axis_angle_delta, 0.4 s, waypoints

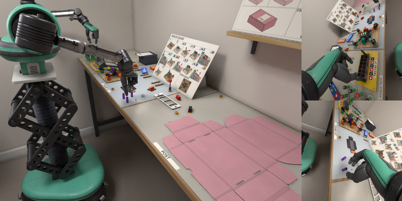R 364 -338 66, 1 0 -100, 49 87 0, 26, tips 15 26 124, 24 67 125, 6 67 126, -10 40 66, -21 39 60. L 382 354 185, 0 0 -100, -63 77 0, 21, tips 15 -22 125, 15 -72 126, 6 -43 74, -10 -40 66, -22 -39 60. Base. Camera 41 -1194 494, 42 78 -47, 88 -47 -1

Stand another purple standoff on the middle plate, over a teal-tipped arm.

right position: -0.3 0.1 -3.2; rotation: -0.80 -0.59 0.12 0.1; gripper: 2.6; thumb: 0.0 0.0 0.0; middle: 0.0 0.0 0.0; ring: 0.0 0.0 0.0; little: 0.0 0.0 0.0
left position: 0.0 0.0 0.0; gripper: 2.1; thumb: 0.0 0.0 0.0; index: 0.0 0.0 0.0; middle: 0.0 0.0 0.0; ring: 0.0 0.0 0.0; little: 0.0 0.0 0.0
base: 0.0 0.0 0.0
